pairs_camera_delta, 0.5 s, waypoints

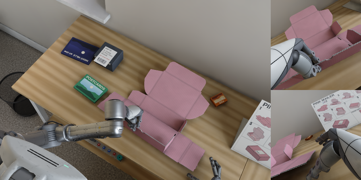R 291 349 1285, -37 -53 76, 85 -52 5, 104, tips 9 -10 133, 24 112 135, 6 112 135, -11 113 132. L 3 167 1306, 3 72 70, -58 58 -57, 0, tips 16 -36 133, 24 -48 134, 6 -49 132, -11 -49 130. Base. Camera 1323, 3 -50 -87

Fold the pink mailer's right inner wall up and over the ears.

R: position x=+4 y=-52 z=+11 rotation rx=-5.9 ry=-6.4 rz=-0.2 thumb thumb_x=+0 thumb_y=+0 thumb_z=+0 index index_x=+0 index_y=+0 index_z=+0 middle middle_x=+0 middle_y=+0 middle_z=+0 | L: position x=-7 y=+17 z=+13 rotation rx=+5.9 ry=+3.4 rz=-1.8 thumb thumb_x=+5 thumb_y=-39 thumb_z=-19 index index_x=-6 index_y=+21 index_z=-12 middle middle_x=+0 middle_y=+7 middle_z=-4 ring ring_x=+0 ring_y=+4 ring_z=-2 | base forward=+0 left=+0 turn_left=+0.0
